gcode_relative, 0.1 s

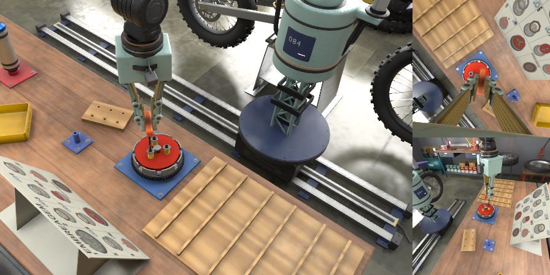R 957 -46 215, 0 0 -100, 74 -67 0, 16. Base. Camera 1454 472 960, -55 -37 -75, -61 79 6

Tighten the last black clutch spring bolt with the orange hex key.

G91 G1 X0.0 Y0.0 Z0.0 A0.1 B0.0 C-8.6 S1.3
